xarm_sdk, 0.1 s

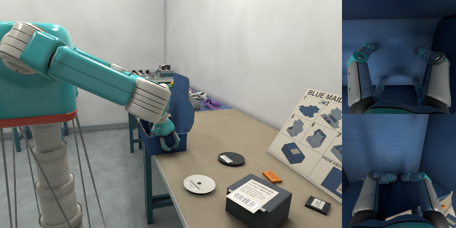R 463 -142 826, 32 -2 -95, 62 -75 22, 13, tips 0 -15 118, 15 0 120, 0 11 118, -11 0 118. L 472 27 814, 1 0 -100, -63 78 -1, 88, tips 0 51 123, 62 0 122, 0 -50 123, -58 0 123. Base. Camera 155 -936 1229, 34 89 -29, 93 -36 0
right.set_servo_cartesian([463.0, -141.7, 826.2, 166.9, -13.2, 42.6])
right.set_gripper_position(90)
right.move_thumb(0.0, -15.4, 118.5)
right.move_index(14.7, 0.0, 119.7)
right.move_middle(0.0, 11.4, 118.1)
right.move_ring(-11.1, 0.0, 117.5)
left.set_servo_cartesian([472.4, 27.1, 814.2, -179.5, 0.4, -140.9])
left.set_gripper_position(592)
left.move_thumb(0.0, 50.9, 122.9)
left.move_index(62.3, 0.0, 122.4)
left.move_middle(0.0, -50.4, 122.7)
left.move_ring(-58.0, 0.0, 123.0)
base.move(0.0, 0.0, 0.0)

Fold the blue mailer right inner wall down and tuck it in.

right.set_servo_cartesian([463.7, -141.8, 826.4, 162.5, -17.2, 43.8])
right.set_gripper_position(77)
right.move_thumb(0.0, -15.9, 119.0)
right.move_index(10.2, 0.0, 116.7)
right.move_middle(0.0, 10.4, 117.1)
left.set_servo_cartesian([470.7, 30.1, 802.8, -180.2, 0.1, -140.6])
left.set_gripper_position(277)
left.move_thumb(0.0, 25.7, 118.9)
left.move_index(21.8, 0.0, 118.0)
left.move_middle(0.0, -16.6, 115.7)
left.move_ring(-19.1, 0.0, 117.0)
